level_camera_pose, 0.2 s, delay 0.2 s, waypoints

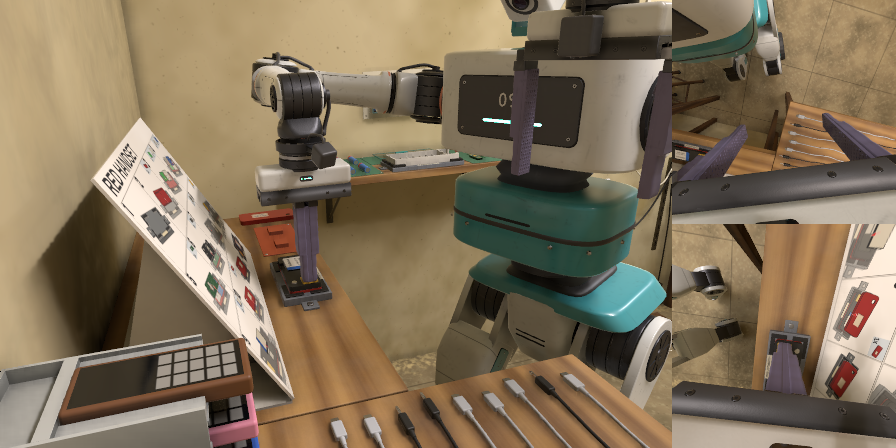R -54 319 674, 0 100 0, -96 0 -27, 0. L 259 140 520, 0 100 0, 62 0 -78, 128. Base. Camera 358, -1 34 94, 100 4 0
R487580419500600500404500473000 L565535380500600500562500422128 B500500500

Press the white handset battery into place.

R483578428500600500404500471000
